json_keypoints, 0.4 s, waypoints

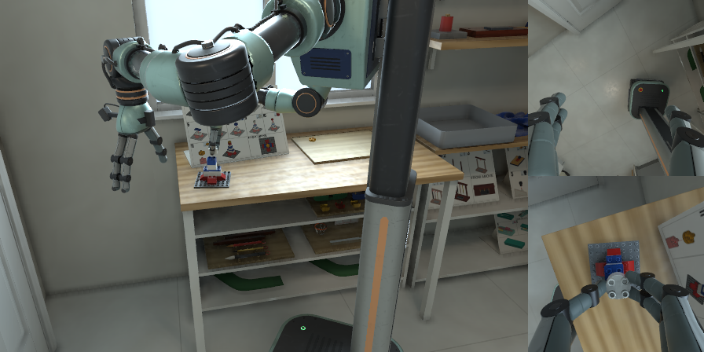R 538 -216 127, 16 6 -99, 36 -93 0, 22, tips 0 -19 144, 12 20 146, -12 20 146. L 369 396 335, 0 0 -100, 0 -100 0, 126, tips 0 75 145, 12 -74 147, -12 -74 147. Base. Camera -182 1078 717, 34 -84 -43, -93 -37 -1
{"right": {"points": [518.8, -222.9, 245.7, 530.3, -196.8, 127.3, 545.3, -235.5, 127.5], "thumb": [0.0, -18.9, 144.5], "index": [11.5, 19.7, 146.2], "middle": [-11.5, 19.9, 146.1]}, "left": {"points": [369.3, 396.5, 454.9, 369.0, 323.3, 335.0, 369.1, 469.4, 334.8], "thumb": [0.0, 75.1, 145.4], "index": [11.5, -74.1, 146.5], "middle": [-11.5, -74.1, 146.5]}, "base": [0.0, 0.0, 0.000]}

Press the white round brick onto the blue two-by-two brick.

{"right": {"points": [523.3, -216.3, 242.3, 537.6, -196.4, 124.0, 547.7, -221.2, 124.1], "thumb": [0.0, 12.1, 128.5], "index": [11.5, -6.2, 134.3], "middle": [-11.5, -6.0, 135.0]}, "left": {"points": [368.5, 395.9, 455.3, 368.3, 322.9, 335.3, 368.3, 469.0, 335.3]}}
